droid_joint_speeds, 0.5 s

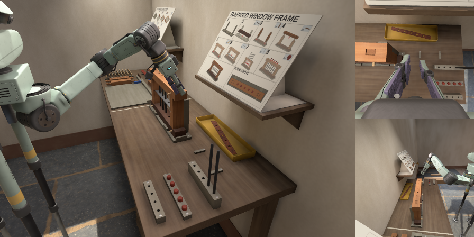R joints -39 110 63 101 -87 -100 -65, 760 -117 313, 50 1 -87, 2 -100 0, 22. Torso joints 609. Base. Camera 444 -871 622, 33 81 -48, 93 -38 0

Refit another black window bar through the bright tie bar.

[0.59, 0.09, 0.27, -0.23, 0.09, 0.01, -0.30, 0.81, 0.002, 0.000, 0.000, 0.000]
